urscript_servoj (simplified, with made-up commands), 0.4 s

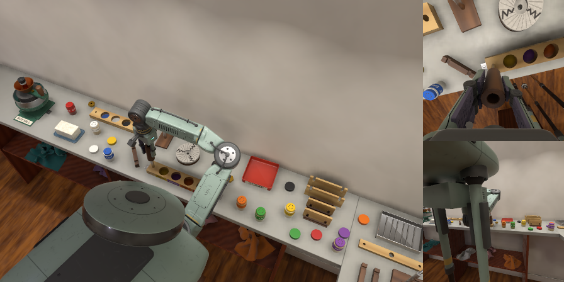R joints 1 112 -74 105 116 -99 110, 474 369 145, 0 0 -100, -2 -100 0, 30. Torso joints 618. Base. Camera -54 -419 1405, 46 39 -80, 63 -77 -1
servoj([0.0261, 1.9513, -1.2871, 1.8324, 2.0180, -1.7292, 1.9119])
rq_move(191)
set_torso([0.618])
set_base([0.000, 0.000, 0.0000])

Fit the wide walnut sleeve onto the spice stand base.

servoj([0.0356, 1.8708, -1.3661, 1.9176, 1.9234, -1.6529, 1.9436])
rq_move(201)
